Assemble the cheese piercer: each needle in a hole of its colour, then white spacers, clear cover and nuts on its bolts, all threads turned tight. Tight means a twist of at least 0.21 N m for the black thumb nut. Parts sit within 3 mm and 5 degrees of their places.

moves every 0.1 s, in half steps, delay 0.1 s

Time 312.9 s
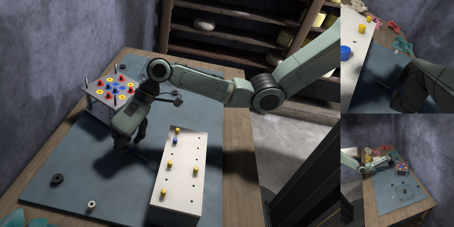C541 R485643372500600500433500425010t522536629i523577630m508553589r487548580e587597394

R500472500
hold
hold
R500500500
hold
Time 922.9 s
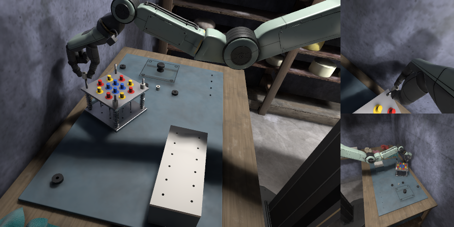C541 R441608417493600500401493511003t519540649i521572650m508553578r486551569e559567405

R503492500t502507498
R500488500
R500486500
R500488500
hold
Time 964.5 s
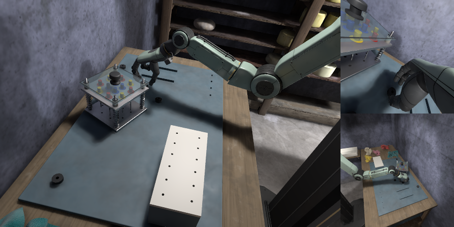C541 R490642465494600503407493537041t519526648i530586650m508586649r487549580e598600416

R502520499
R500510500
hold
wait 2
Rt500504500i500497500m500497500
Rt500506500i500495500m500496500
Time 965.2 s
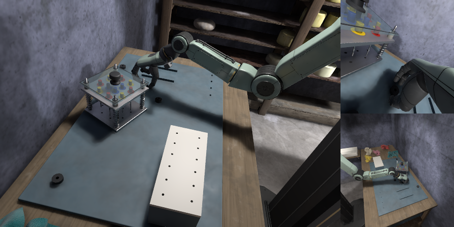C541 R490645465494600503407493537041t519526648i530586650m508586649r487549580e598600416

Ri500495500m500496500
Rt500504500i500495500m500496500
Rt500503500i500495500m500496500
Rt500503500i500495500m500496500
Rt500503500i500495500m500496500
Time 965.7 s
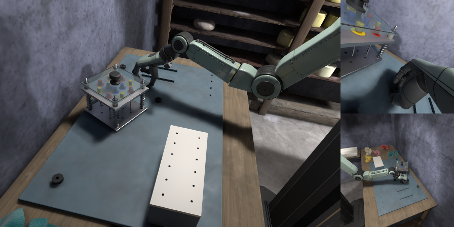C541 R490645465494600503407493537028t520532648i530579650m508580649r487549580e598600416

Rt500504500i500495500m500496500
Rt500499500i500500499m500496500
Rt500502499i500498499m499500500
Rt501507498i500497499m500499499r500500498
Rt501511498i499495499m500498499r500500496
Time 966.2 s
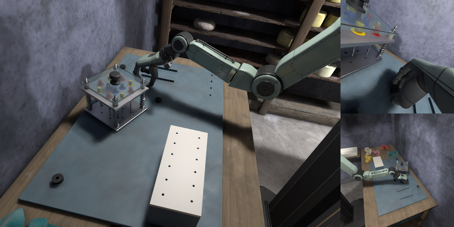C541 R490645465494600503407493537024t519532649i531575650m508576650r487549580e598600416

R502492499t501508499i499496499
R502476499r500500497
R499456498r500500497
R497440500r500500497
R489426496i500495499m500497499r500500497
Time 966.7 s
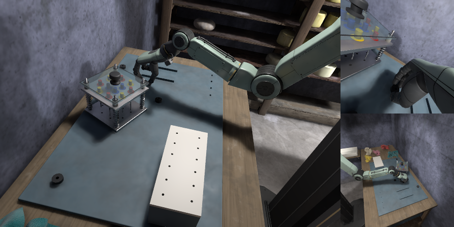C541 R490640465493600503407493537022t519535649i531575650m508577650r487549575e598600416

R478412491t501508498r500501497
R464408482499500498500t501509498i499495499m500496499r500501497
R451416472m500496498r500501497
R440428463t501510497i499493498m499494498r500501497
R431442455
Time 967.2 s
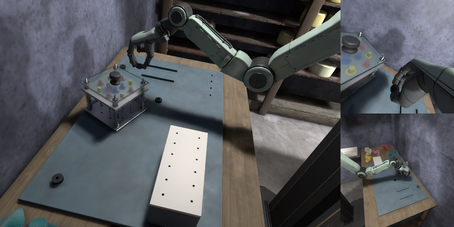C541 R483617461494600502407493537021t519535649i531575650m508576650r487550570e588593418

R428452447499500498500r500501499
R425462441
R426470435
R428478431
R430484427
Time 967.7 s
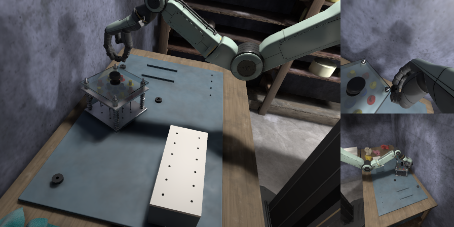C541 R463605445495600502407495537021t519535648i531574650m508575649r487551568e572581414

R434488422501500502500
R440494420
R444502422
R455510434501500504500
R472516453
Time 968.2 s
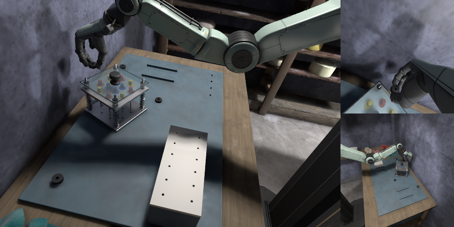C541 R445603424495600502407495537021t519535648i531574650m508575649r487551568e560569404

R488516477
hold
R500500500
hold
hold
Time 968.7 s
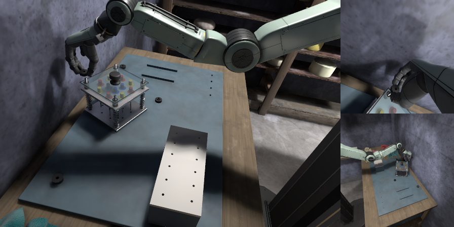C541 R441605417494600502407493537021t519535648i531574650m508575649r487551568e558567400

R502504496
R504508495
R503510498
R502508499
R500508500
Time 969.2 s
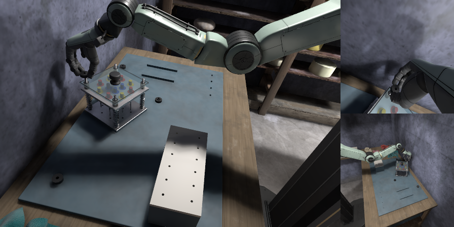C541 R441607417493600502407493537021t519535648i531574650m508575649r487551568e559568400

R500508500
R500506500
R500510500
hold
hold
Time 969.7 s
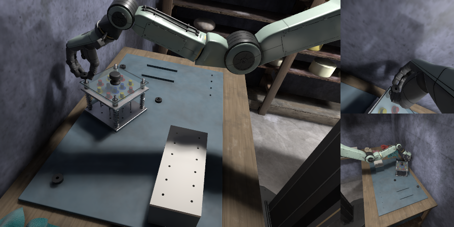C541 R441608416493600502407493537021t519535648i531574650m508575649r487551568e559568400

R501502502
R501494502
R500490500
R500484500
hold
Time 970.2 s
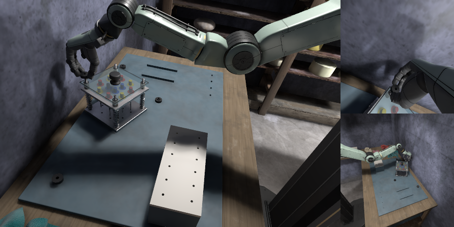C541 R441607417494600502407493537021t519535648i531574650m508575649r487551568e559568400

hold
hold
hold
R499502498
R500506497
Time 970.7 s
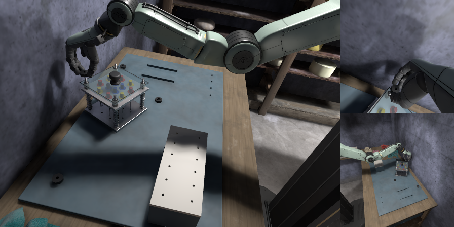C541 R441605417493600502407493537021t519535648i531574650m508575649r487551568e559568400

R502508499
R500510500
R500508500
R500508500
R500508500502500499500
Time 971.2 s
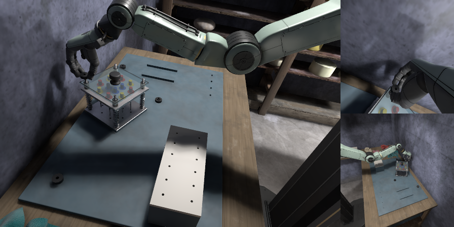C541 R441607416493600502407493537021t519535648i531574650m508575649r487551568e559568400

R501508502
R501510502500500500500
hold
hold
R500502500
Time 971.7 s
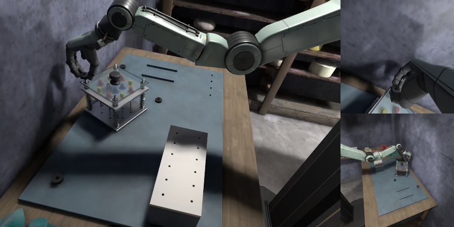C541 R441608416493600503407492537021t519535648i531574650m508575649r487551568e559568400

R500496500
R500490500
R500484500
hold
hold
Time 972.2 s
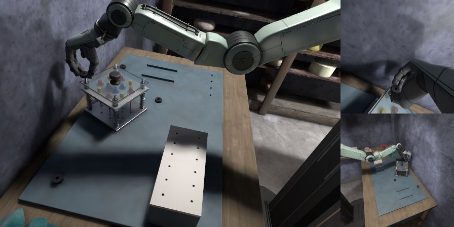C541 R441606416494600503407493537021t519535648i531574650m508575649r487551568e559568400

hold
hold
R502502499
R503506498
R502508499
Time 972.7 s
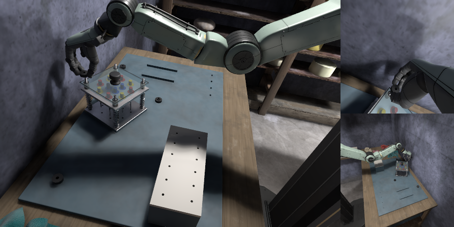C541 R441606416493600503407493537021t519535648i531574650m508575649r487551568e559568400

R500508500
R500508500
R500508500
R500508500
R503508500
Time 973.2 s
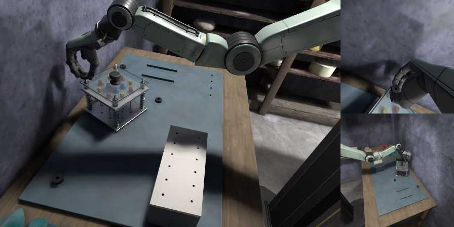C541 R441608416493600503407493537021t519535648i531574650m508575649r487551568e559569400

hold
R500510500
hold
hold
R501502502
